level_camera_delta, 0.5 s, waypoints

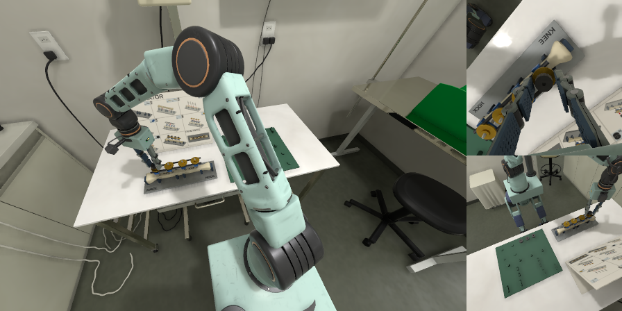R -338 523 396, 0 100 0, -97 0 26, 36. Base. Camera 1420, 0 76 64, 100 0 0

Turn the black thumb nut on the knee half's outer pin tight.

R500500500499383500500 B500500500
